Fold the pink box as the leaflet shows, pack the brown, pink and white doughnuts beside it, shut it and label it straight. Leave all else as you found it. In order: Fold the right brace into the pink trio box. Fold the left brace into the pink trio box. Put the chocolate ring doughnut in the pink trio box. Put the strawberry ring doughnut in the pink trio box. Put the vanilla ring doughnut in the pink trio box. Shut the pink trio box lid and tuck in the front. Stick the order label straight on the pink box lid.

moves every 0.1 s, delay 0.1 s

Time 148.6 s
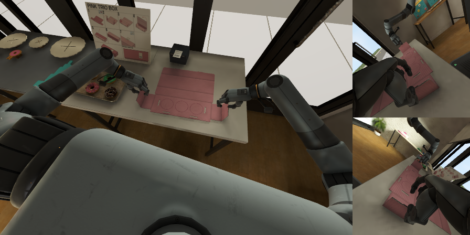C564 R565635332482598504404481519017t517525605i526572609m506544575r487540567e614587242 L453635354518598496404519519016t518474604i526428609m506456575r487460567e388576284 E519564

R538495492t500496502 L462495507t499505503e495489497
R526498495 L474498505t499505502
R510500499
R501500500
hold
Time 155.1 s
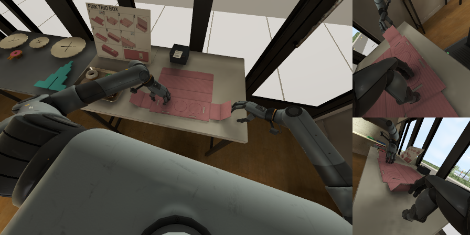C564 R580645324458590508444467576047t517515624i526578625m506579625r485579621e615589218 L476648350488599503403487519047t517485624i526423624m506420624r485421621e397581297 E519564

R484493505501500506500i500501500 Li502482500m500498501
R487493505502499505500i500502500 Li502482500
R488492505502498505500 Li502481500
R487491506505493503500
R485491509509486501500i500503500 Lm500499501
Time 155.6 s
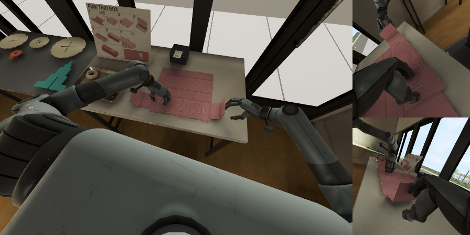C564 R572640326449585510446459574047t517515624i526577625m506579625r485579621e613591219 L476648350488599503403487519047t517485624i526423624m506420624r485421621e397581297 E519564

R484493511512481500500 Li502480500
R482495512514478500500i500504500
R480497513515477499500
R479499513513479498500 Li502480499
R478502512511482496500t500505500i499495500m500495500r501494500 Lm500500501
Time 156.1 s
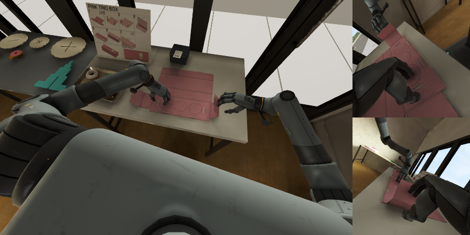C564 R562636331445583511425445537048t517515624i527580624m506579625r485579621e609597232 L476648350488599502403487519048t517485624i526422625m506420625r485421621e397581297 E519564

R477504511509486495500i499489500r501490500
R478507509504491492500t500505500m500495500r500495500
R480508506500496489500t500504500i500495500m500496500r500495500
R483509505498499485500t500504500i500497500m500496500e506492509
R487510504496500482500t500504500
